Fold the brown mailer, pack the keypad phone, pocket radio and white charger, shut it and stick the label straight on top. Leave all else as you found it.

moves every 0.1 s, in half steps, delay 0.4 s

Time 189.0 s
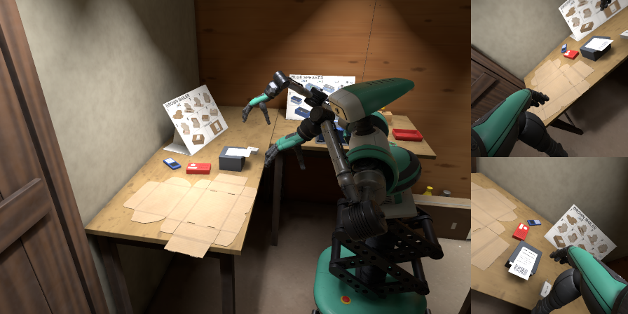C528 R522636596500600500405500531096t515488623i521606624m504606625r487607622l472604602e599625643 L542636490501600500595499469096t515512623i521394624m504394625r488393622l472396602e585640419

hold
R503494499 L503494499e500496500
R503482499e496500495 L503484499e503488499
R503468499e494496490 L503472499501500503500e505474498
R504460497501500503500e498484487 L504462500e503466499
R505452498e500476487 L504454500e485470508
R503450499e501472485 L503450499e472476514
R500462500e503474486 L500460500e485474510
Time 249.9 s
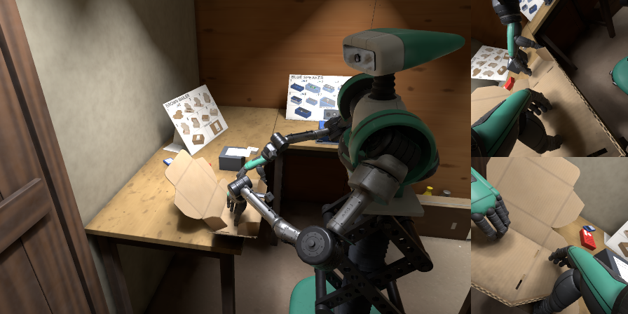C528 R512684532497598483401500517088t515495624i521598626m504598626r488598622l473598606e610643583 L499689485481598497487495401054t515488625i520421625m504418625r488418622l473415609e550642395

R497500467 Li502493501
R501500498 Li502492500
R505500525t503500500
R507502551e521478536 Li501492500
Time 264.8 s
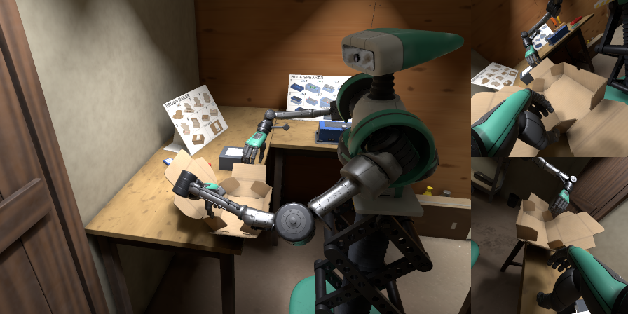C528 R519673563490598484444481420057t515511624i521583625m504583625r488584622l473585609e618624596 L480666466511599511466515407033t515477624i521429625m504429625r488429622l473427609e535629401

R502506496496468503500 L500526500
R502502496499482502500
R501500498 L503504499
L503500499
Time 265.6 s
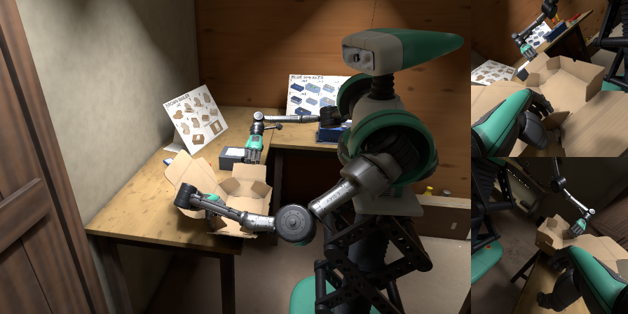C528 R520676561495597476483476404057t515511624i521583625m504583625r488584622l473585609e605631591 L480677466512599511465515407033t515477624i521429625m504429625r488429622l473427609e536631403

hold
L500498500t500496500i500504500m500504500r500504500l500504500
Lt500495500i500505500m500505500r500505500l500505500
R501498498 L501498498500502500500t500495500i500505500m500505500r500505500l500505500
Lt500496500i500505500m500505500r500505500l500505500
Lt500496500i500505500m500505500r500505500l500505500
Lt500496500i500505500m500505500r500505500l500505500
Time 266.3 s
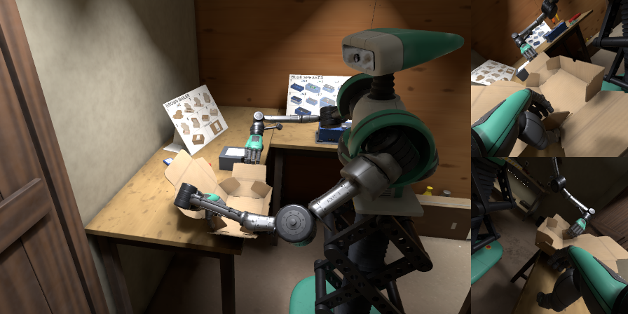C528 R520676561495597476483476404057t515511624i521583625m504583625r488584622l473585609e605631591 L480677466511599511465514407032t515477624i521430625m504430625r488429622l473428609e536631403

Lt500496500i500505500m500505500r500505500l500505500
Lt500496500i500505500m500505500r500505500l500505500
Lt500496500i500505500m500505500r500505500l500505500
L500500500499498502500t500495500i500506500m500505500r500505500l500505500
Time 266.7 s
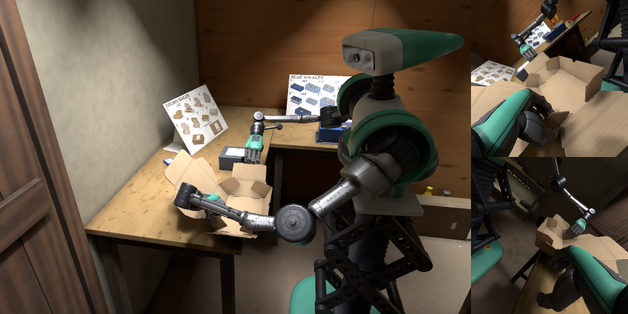C528 R520675561495597476483476404057t515511624i521583625m504583625r488584622l473585609e606631591 L480676466512599511465515408020t515471624i521436625m504437625r488436622l472434609e536631403

L508500502498494512500t500495500i500506500m500505500r500505500l500505500
L517500502498490521500t500495500i500506500m500505500r500505500l500505500
L521500502498490524500t500497500r500504500
L519502503499490522500t501493497i500504498m500502498r500506500l500505500
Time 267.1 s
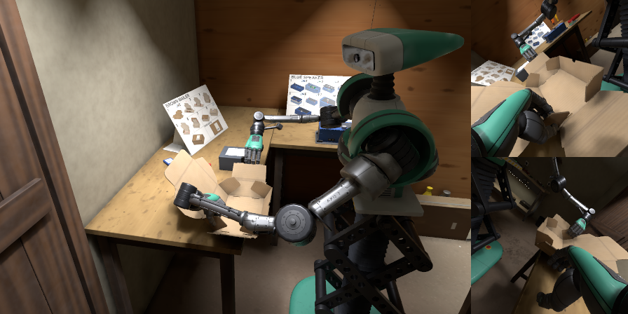C528 R520675561495597476483476404057t515511624i521583625m504583625r488584622l473585609e606631591 L480676466512599511465515408009t515466624i521442626m504443625r488442622l472441609e536631403

R500500500 L514504503499490520500t502485494i499507496m500503497r500503499
L514504503499490520500t502479491i499509495m500504497r501504498
L514504503499490518500r501504498
L514504503501490519500t502482493i500511496l501501500
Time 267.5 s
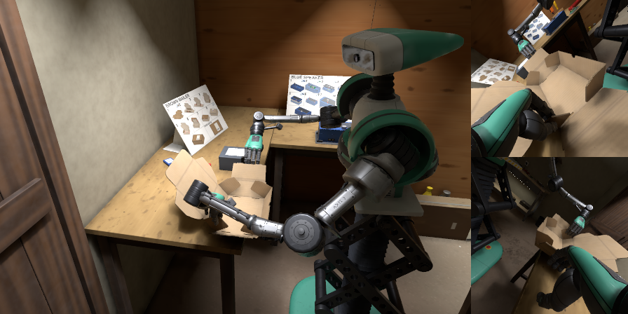C528 R520675561495597476483476404057t515511624i521583625m504583625r488584622l473585609e606631591 L482677466498600509469508405001t515463625i521448626m504447626r487447622l472446609e542634396

L514504503501490519500m500505498r500503499
L515506501500492521500r500504498
L513508500500494521500i498511495
L513508500503494520500
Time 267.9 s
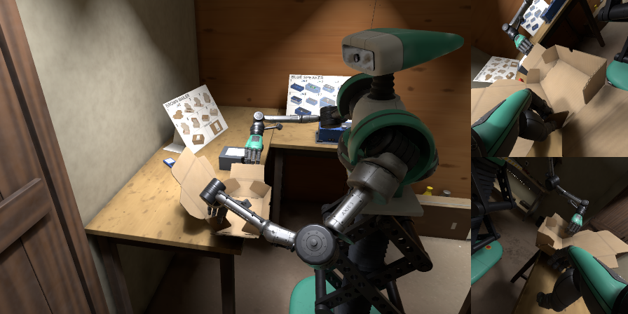C528 R520676561495597476483476404057t515511624i521583625m504583625r488584622l473585609e606631591 L485677467483598507475503403000t515461623i520448625m504448625r488449622l472450609e548636389

L513508500503494520500
L513510500503496520500
L515514497505498525500
R501498498 L518518496506498531500
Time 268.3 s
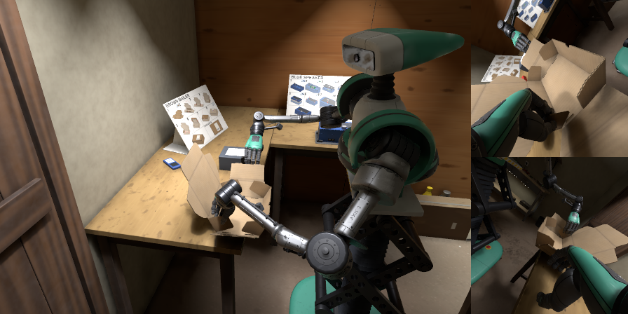C528 R520675561495597476483476404057t515511624i521583625m504583625r488584622l473585609e606631591 L487678468468595506481500402000t516461624i522448625m503448625r487449622l473451609e553637383

R500484487 L513522498504500522500
R499468472 L504524497
R491454450496500500500
R484448428488500501500 L496514498
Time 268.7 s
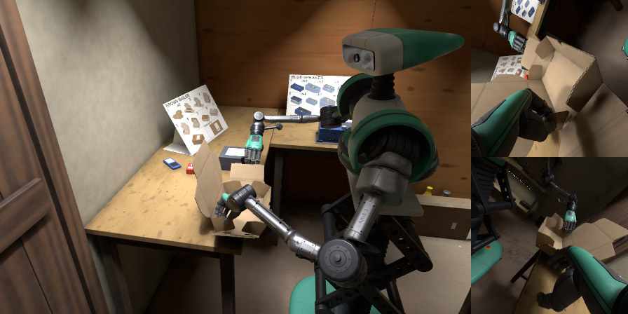C528 R520675561495597476483476404057t515511624i521583625m504583625r488584622l473585609e606631591 L489680468453588507484499401000t515461624i521448625m503448625r487449622l473451609e560638378

R483454414485500503500
R482466411486500504500 Lt501482493m501503499
R484486416487500502500e482520483
R484502423490500501500e483520482
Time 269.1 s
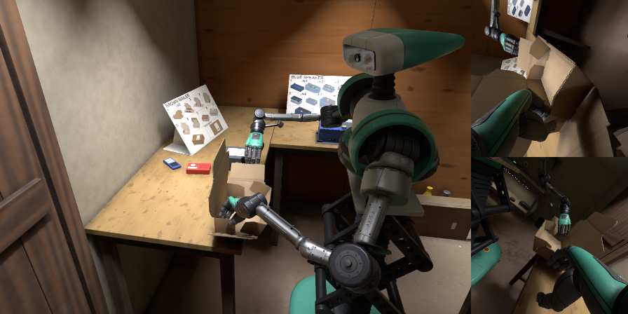C528 R520669555495597475483475405057t515511624i521583625m504583625r488584622l473585609e605631591 L491683468444582509484499401000t515461624i520448625m503449624r487450621l473451609e564638376

R487510436m499502500 Lm501500500
R489514449498500499500
R491522457 Lm500501499
R491528461m499503500
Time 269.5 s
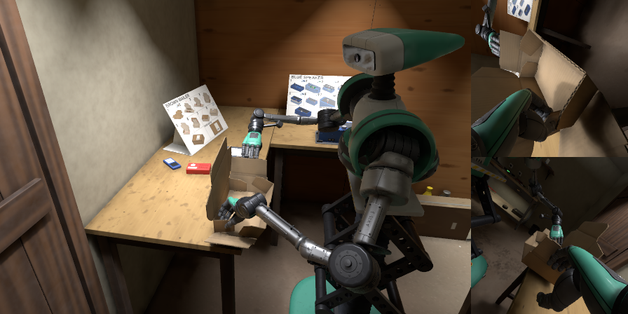C528 R517662539493594467484466407056t515511624i521583625m505581625r488584622l473585609e602635588 L490683467443582508484499401000t515461624i520447625m504450624r487452620l473451609e564639376

R492536464502500501500
R492546464m499510501 Li500510496
R492544468m499511501
R493538476m499513501 Lt502477491
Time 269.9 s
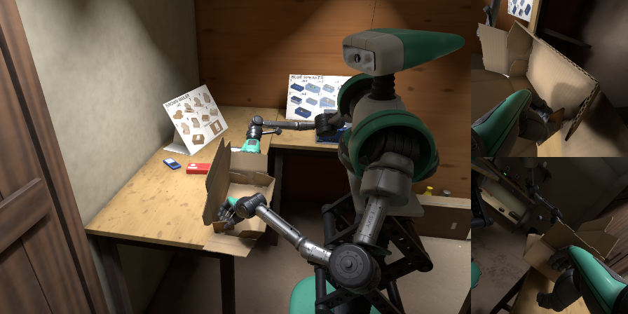C528 R515664526493592463484462409055t515511624i521583625m504579625r488584622l473585609e599638584 L490682467443582508485500401000t515463624i520448625m505450624r487453620l473451609e564638375

R494528481m498514501r499503500
Rm498516501
Rm497517501r499504500
Rm497517501
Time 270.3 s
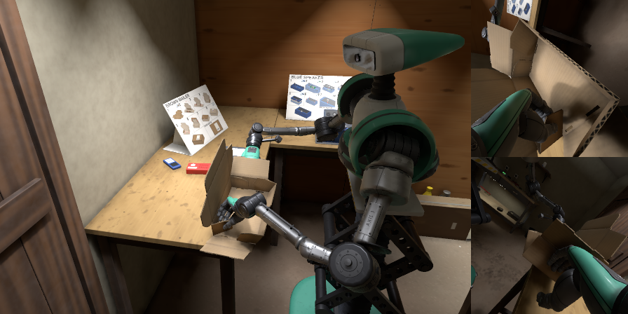C528 R514670521491592461484460410053t515511624i521582625m505576624r488581622l473585609e599641581 L490682467443582508485499401002t515466625i520449625m505452623r487453620l473451609e564638375

R494506490m496518501r499503500
R496508495m496519501r499503500
R498510504m496520501
R498510508m496520500 L506508506
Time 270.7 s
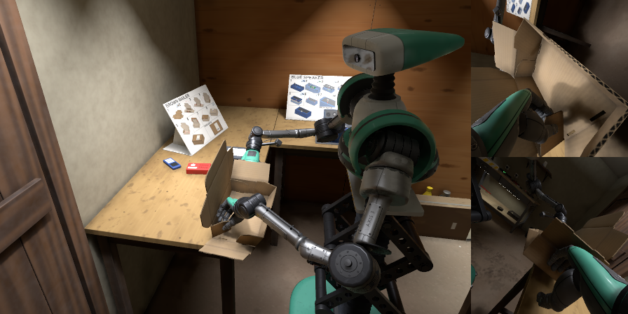C528 R514673520491592461484460410054t515511624i521582625m505577624r488582622l473585609e599642580 L489683466443582507485499401003t515468625i520449625m505452623r487453620l473451609e564638375

R498510512 L503504504
R499512520501500498500r500499500 L498500504
R498516529m498512500r501498500 L496498503
R500518538498500499500m499507500 L497498505500502496500t501478492i499512495
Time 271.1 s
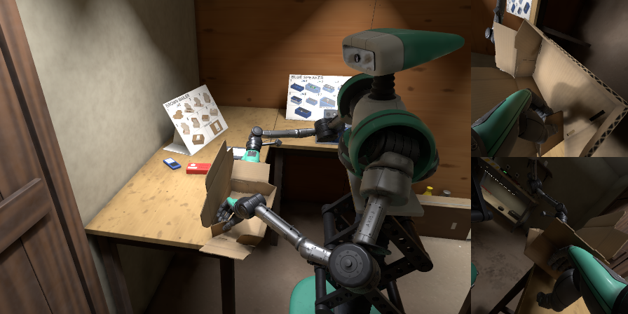C528 R514674521492592462484461409055t515511624i521582625m504580625r487585622l473585609e599642581 L489683466443582507485499401003t515468625i520449625m505452623r487453620l473451609e564638375

R500516546496500500500m500502500 L496498507499502493500
R501514553m500498500 L494498506499500493500t501481493i499514494
R503514558497500501500m501495500 L493500505499500493500i500514494m500502499
R504510561497500501500m501494500 L494500503498500492500
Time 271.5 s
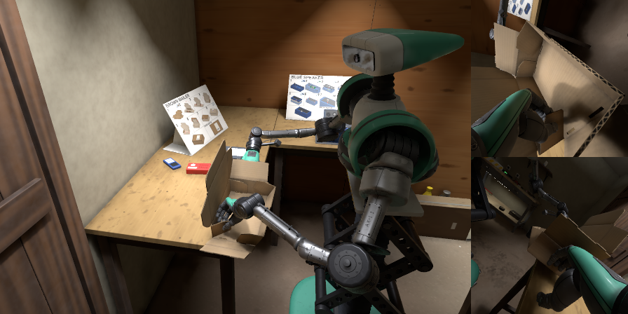C528 R514676525492592461484461409062t515511624i521582625m502593625r487585622l473585609e600642581 L489682466444582508485499401001t516465625i521447626m505452623r487453620l473451609e564638375

R504506561496500500500m501493500 L493500505498500492500
R504500559496500500500m501494500 L494502503499500490500
R507500554497500501500m501494499 L492502502499500493500
R508500548497500501500 L495502502498500495500
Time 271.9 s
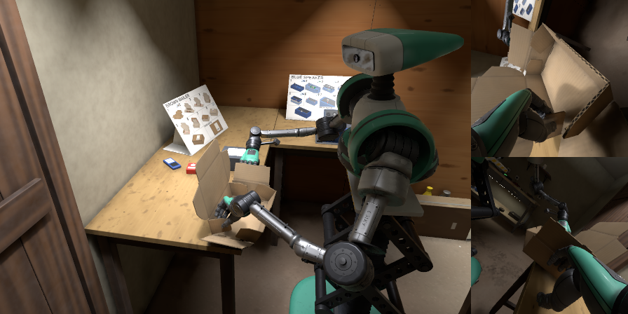C528 R514679536492591459484458411062t515511624i521582625m502593626r488584622l473585609e601641582 L488682467448585508485500401000t514462624i520448625m504450623r487452620l473451609e561638377

R507502538496500500500 L496504503m500504498r501502499
R504500527
R502500517e498490508
R500500509
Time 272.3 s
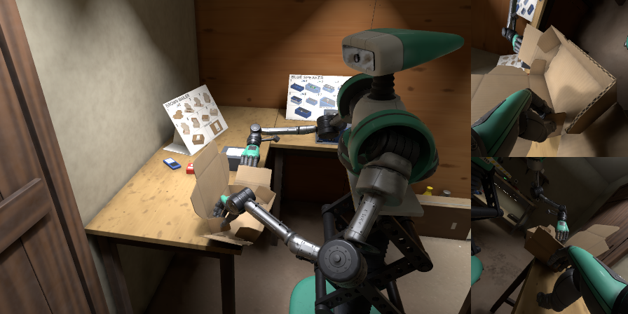C528 R515680548491589456485455412058t515511624i521582625m503585626r488584622l473585609e602640584 L487682468453588507485499401000t514462624i520449625m504450623r487452621l473451609e559638380

L498504499501500498500
R500500500
hold
R504500497500502500500
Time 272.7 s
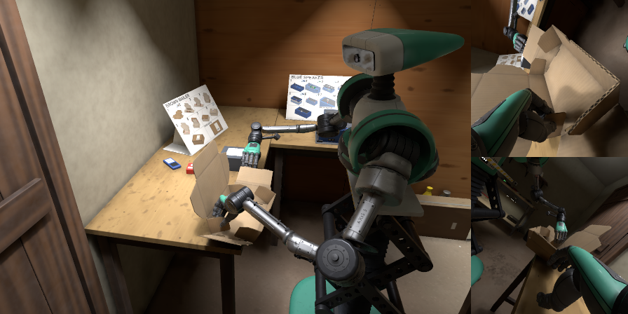C528 R517680554491588454485453413057t515511624i521582625m504583625r488584622l473585609e602638585 L487682468454589506485499401000t514462624i520449625m504450623r488452620l473451609e558639380

R525494488503508499500 L498504499499502502500t504482494m501505498r500501500
R545486476506514497500 L499504497501502503500
R551470464510516499500 L501504498501500503500
R543456455510516499500 L501506498501500503500
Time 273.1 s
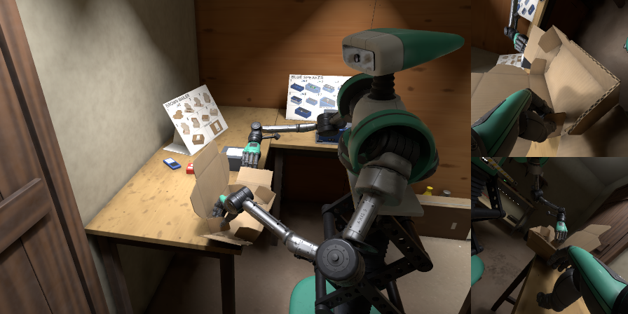C528 R517680555491588454485453413057t515511624i521582625m504583625r488584622l473585609e602638586 L487682468455589507485500401000t514462624i520449625m504450623r488452620l473451609e558639380

R520454454 L501506498503500504500
R498460458504502497500 L501506498503500504500
R484466457m500501501 L501506498501500503500
R483468457 L501506498501500503500
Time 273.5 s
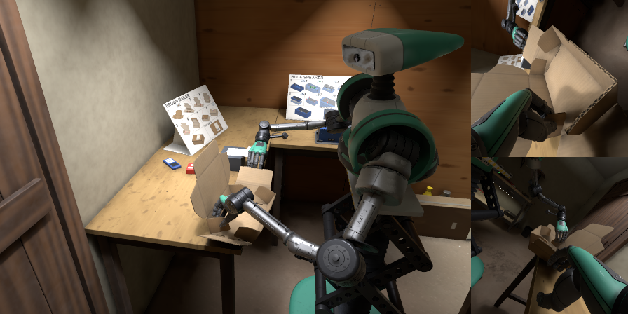C528 R524677550488590459476457413056t515511624i521582625m504582625r488584622l473585609e614635590 L487682468453588507484499401000t514463624i520449625m505450624r488452621l473451609e559638380

R483472455500500500500 L501506498501500503500
R486476454503500499500 L501506498501500503500
R487482457 L501506498501500503500
R488488464 L501506498501500503500
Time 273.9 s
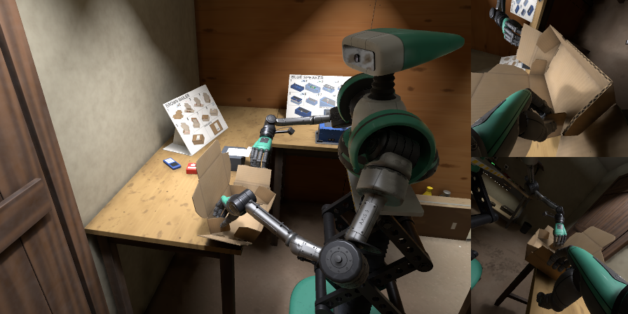C528 R526669542488592463472461412056t515511624i521582625m504582625r488584622l473585609e617631592 L487682468451587508484500401000t514463624i520449625m505450624r488452621l473451609e560639379

R492494477m501501500 L500506500501500503500t505482494m500505497r500502499
L500504500
hold
hold
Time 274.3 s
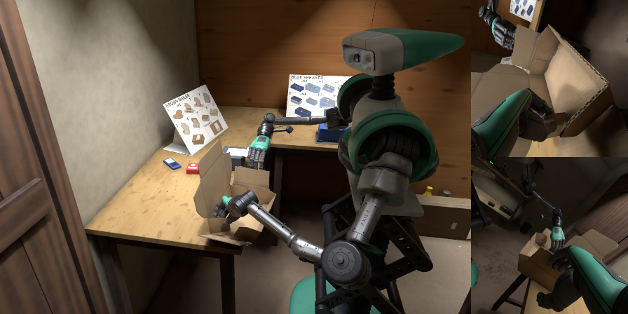C528 R523663531489593464472463411057t515511624i521582625m504583626r488584622l473585609e612633591 L487683468449585509484500401000t514463624i520449625m505450624r488452621l473451609e561639378

R499502490504502500500 L501506498503500504500
R498502478507502499500 L504510497503500511500
R496502473503502499500m499500499 L506512497506500514500
R494502474496502500500 L506514497506500514500
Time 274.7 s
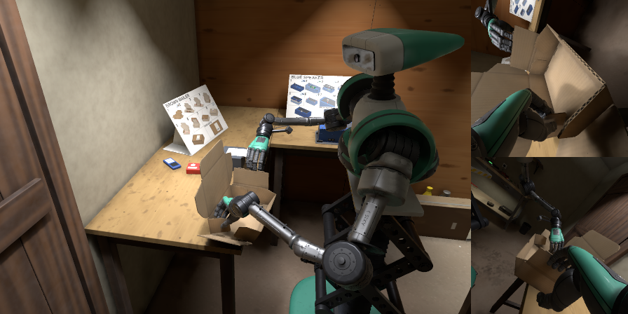C528 R522662529489593464472462412057t515511624i521582625m505583626r488584622l473585609e611634590 L487683468447584509484500401000t515463625i520449625m505451623r487452621l473451609e561639378

R490502476495500502500m499500500 L504518497503500511500
R490502476e488506493 L501520498
R489506474 L498518499
R488512468m500502500 L498518499
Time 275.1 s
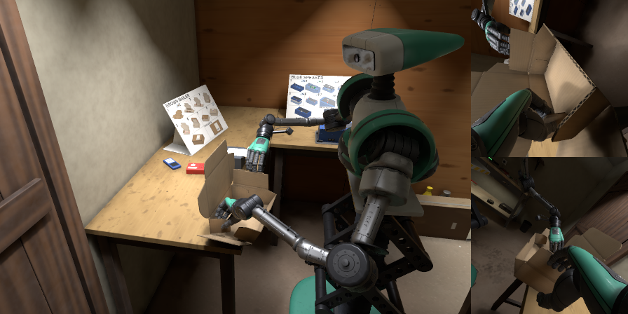C528 R521662525488594467471465411057t515511624i521582625m505583625r488584622l473585609e609634590 L488684468442581511484502401000t515463625i520449625m505451623r487452621l473451609e564639376

R486518463
R486524463m500503500
R488532468i500502500
R489538474 Lt506483494
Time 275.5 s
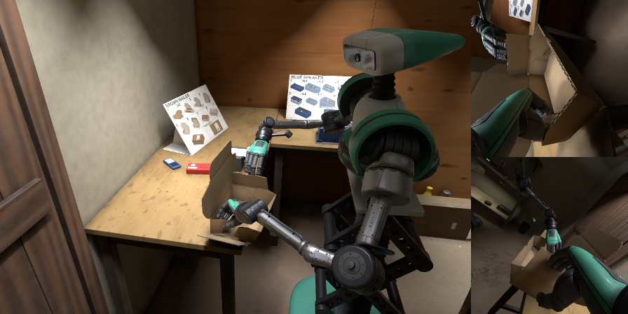C528 R520663520488593465471463412056t515511624i521582625m504581625r488584622l473585609e607636588 L488685468437577512484503401000t514463624i520449625m505451623r487453620l473451609e566639375

R491536479i500504501
R494532486m500502501
R495524493i500504500
Ri500501500
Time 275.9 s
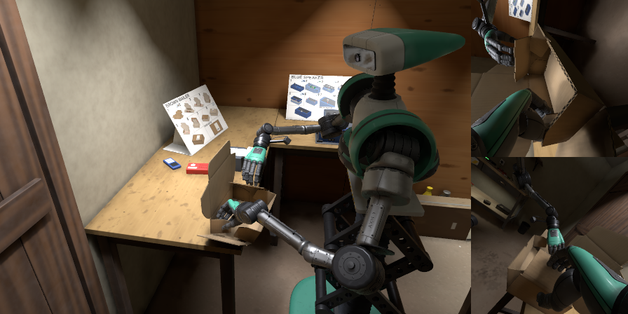C528 R517668513488593464471462412055t515511624i521580625m504582625r488584622l473585609e604640584 L488685468437577512484503401000t514463624i520449625m505451623r487453620l473451609e566640376

Ri500499500m501503502
Ri500498500m500504502
R498508499 L499516497t505487496i500509496m500504498
Rm500505502 L499512497t502496499i500503499m500501499r500501500
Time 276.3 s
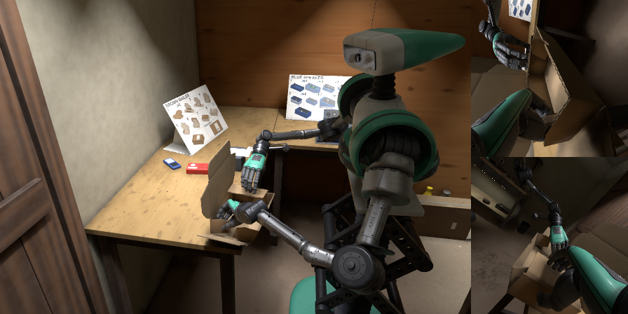C528 R516673510487592464471462412057t515511624i521584626m504582624r488584622l473585609e603643581 L488685468437577512484503401000t514463624i520449625m505451623r487453620l473451609e566640376

L497508496t500501500i500499500m500499500r500499500
Rm500505503 L498502499t500501500i499498500m500498500r500498500l500498500
Rm500505503 L498494499t500501500i500497500m500498500r500497500l500497500
Rm500505502 L501474498t500502500i500497500m500497500r500497500l500496500
L506454497t500505499i500493500m500493500r500492500l500494500
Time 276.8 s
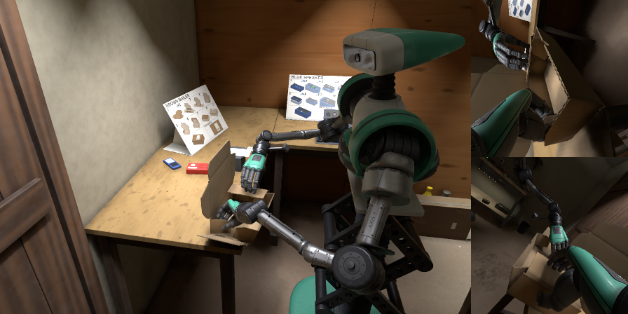C528 R516673510487592464471461412056t515511624i521583625m504581624r488584622l473585609e603643581 L488685468437577512484502401000t514464625i521449625m505451623r487453620l473451609e566639375

L514440496t501509500i500488501m500487502r500487501l499484500
L519436494501498498500t501513500i500483501m500486502r500483501l498481500
Rm499501501 L524450502506488492500t501515500i501483501m500482502r500481501l499482501
Rm499499501 L528468511510478485500t500510500m499486501l500488500
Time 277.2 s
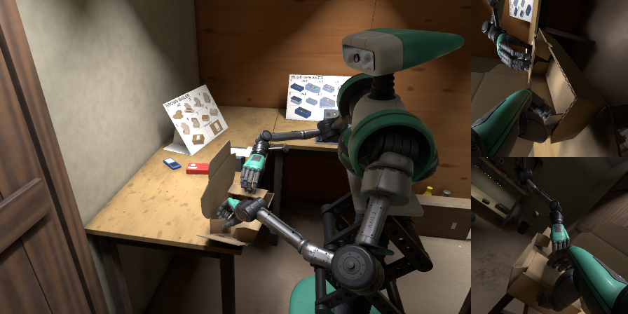C528 R516673510487592464471461412058t515511624i521583625m504585626r488584622l473585609e603643581 L489682467438578512484502401005t514466625i520446625m505448623r487450621l473448609e566639375

Rm499499500 L529476513512472482500r500490500l501491500
Rm500498500 L528476515512470482500t500501500
L528478515512472482500m500499500
Rm500497500 L528478515512472482500
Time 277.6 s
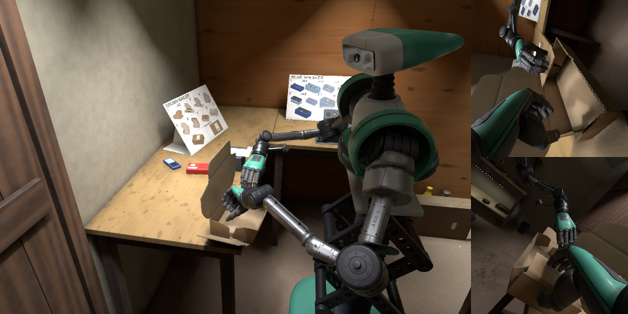C528 R516673510487592464471462412058t515511624i521583625m504586626r488584622l473585609e603643581 L494670467440579511490506401038t515481625i521427626m505430625r487430622l471427610e567635371

L529482513512472482500e513524518
Rm500496500 L531488514512472482500e515526519
L529494513512470482500e519528524
Rm500496500 L527496512512470482500e523530528
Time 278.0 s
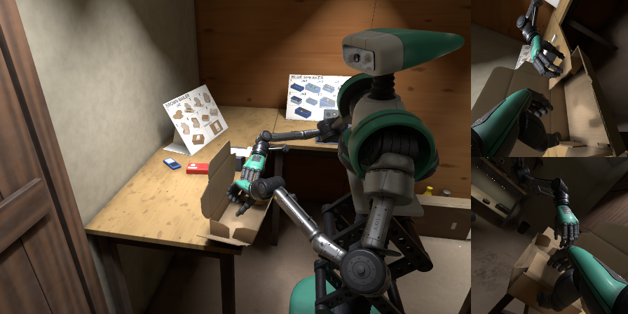C528 R516673509487592464471462412058t515511624i521583625m504586626r488584622l473585609e603643581 L500665470450586506512514402045t515483625i521424626m504423625r487423622l472420610e570640374

Rm500495500 L527500512512472482500
L529506513510472481500
Rm500495499 L529512513509472482500
Rm500494499 L529516513511472483500
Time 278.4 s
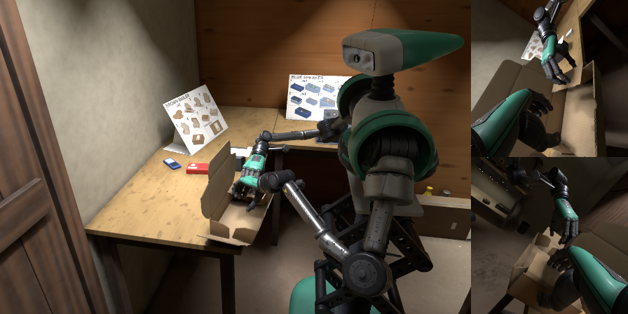C528 R516673509487592464471462412058t515511624i521583625m504585626r488584622l473585609e603643581 L507663473461592505536520409045t515483625i521424626m504423625r487423622l472420610e574646378

L529518513512472482500
L529520513512472482500
Rm500494500 L527528512511474483500
L526538512509476484500
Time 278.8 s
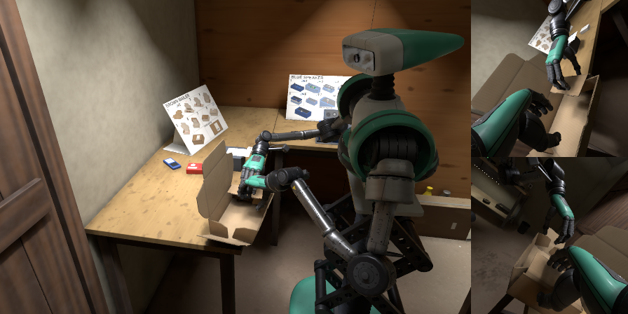C528 R516673509487592464471462412058t515511624i521583625m504585625r488584622l473585609e603643581 L514665476473596506557521420045t515483625i521424626m504423625r487423622l472420610e580652385

Rm500493500 L514554508505486491500
L503562504
Rm501493499 L486536504
Rm501492499 L476504507
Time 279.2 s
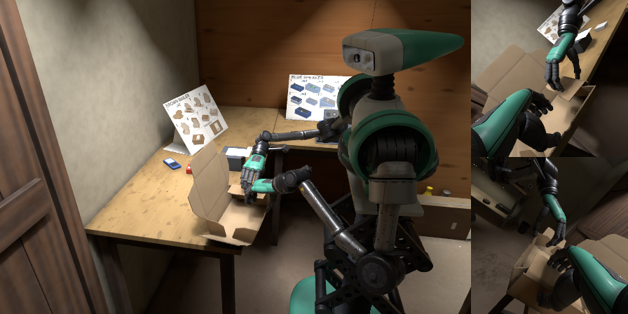C528 R516673509487592464471462412058t515511624i521583625m504584625r488584622l473585609e603643581 L520671478484598510574519436045t515483625i521424626m504423625r487423622l472420610e589657391

L473490508
L479490509
L483492507
Rm500498500 L486494504
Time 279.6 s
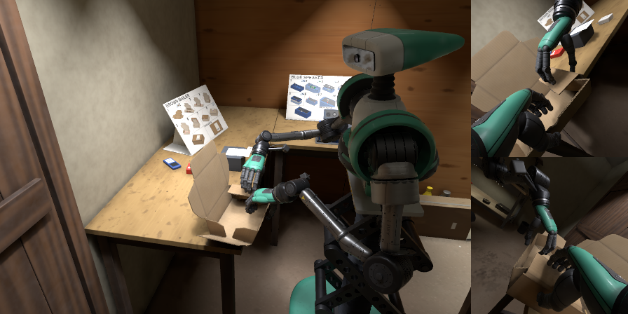C528 R516673509487592464471462412057t515511624i521583625m504584625r488584622l473585609e603643581 L520680480486598511577518439045t515483625i521424626m504423625r487423622l472420610e594658392

Rm500499500 Lt500497500
R501504503503500499500m500501500 Lt500497499
R503508506511500497500
R504512509520500493500m500502501 Lt500497499
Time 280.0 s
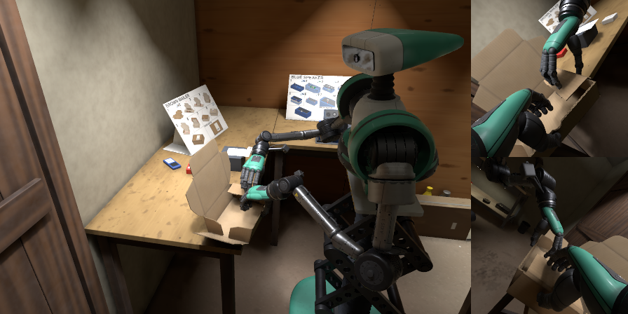C528 R516674509487593464471462412055t515511624i521583625m504578625r488584622l473585609e603643581 L516678481486598511577518439047t515485625i521424626m504423625r487423622l472420610e589659395

R503516506528500490500m500501501
R501516503531500489500 Lt500497500
R499512502520500493500
R499508502509500496500
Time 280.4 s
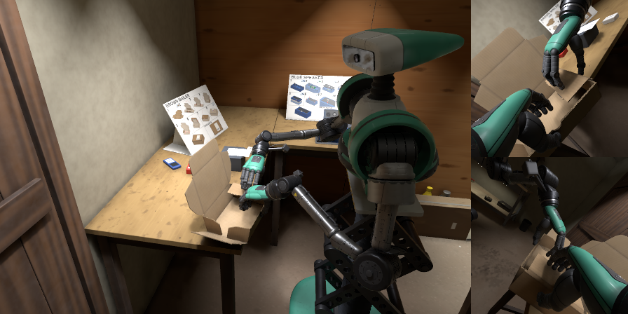C528 R516674510488594467471465411056t515511624i521583625m504581625r488584622l473585609e602642581 L515678481486598511577518439046t515484624i521424626m504423625r487423622l472420610e589659395

Lt500497500
hold
Lt500497500
hold
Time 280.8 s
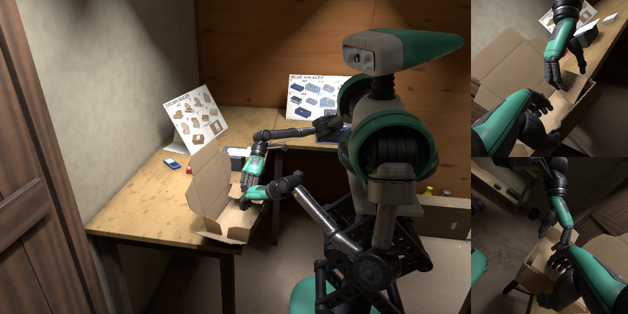C528 R517677511494599484469483406057t515511624i521583625m504583625r488584622l473585609e597640582 L515678481486598511577518439045t515484624i521424626m504423625r487423622l472420610e589659395

R499508502503502499500t500503501m500500501r500497500l500497500 Lt500499500i500497500m500498500r500498500l500498500
R498510499503508499500t500505500r500495500l500495500 Lt500504500i500493500m500494500r500494500l500495500
R498512499506514497500t500505500 Lt500505500l500495500
R497514496515512492500t500504500r500495500l500496500 Lt500505500
R497518496524506490500t500504500m499500500r500495500l500495500
R496522498529502488500t500504500r499500500
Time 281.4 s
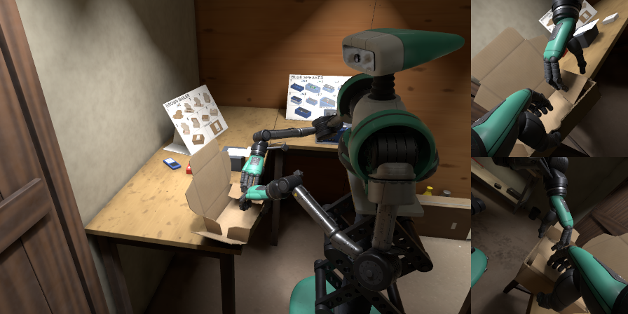C528 R516677511494599485469484406057t515511624i521583625m504583625r488583622l473584609e597640582 L515678481486598511577518439045t515484624i521423626m504423625r487422622l472420610e589659395

R497526501530500487500t500504500l500495500
R500532504526500485500t500503500l500495500
R501536507524500485500t500503500l500495500 L497498501
R503542511523502487500t500506499i500496500m500499502l500507500 L503488499
